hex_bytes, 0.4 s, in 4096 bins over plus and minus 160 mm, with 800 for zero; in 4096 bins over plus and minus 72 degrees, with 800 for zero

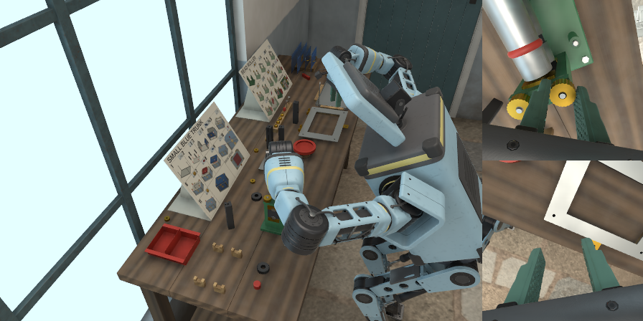R 352 878 1482, -1 100 0, -26 0 97, 42. L 71 933 942, 0 100 1, 55 0 -84, 27. Base. Camera 1083, -4 62 78, 100 7 0

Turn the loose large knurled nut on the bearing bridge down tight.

8008008008008008009E98018008007FD7F9D71DB4800800800
